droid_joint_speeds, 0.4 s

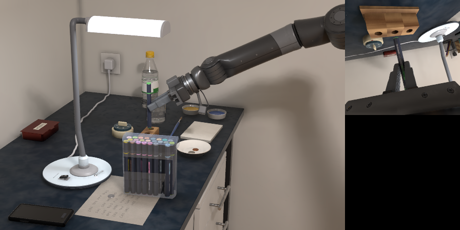R joints 98 64 50 77 24 16 -84, 460 -729 137, 79 -34 -50, 40 92 0, 12. Camera 1180 729 710, -45 -82 -35, -88 47 1

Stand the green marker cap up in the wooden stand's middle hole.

[-0.03, 0.08, 0.00, -0.05, -0.02, -0.02, -0.03, 1.00]
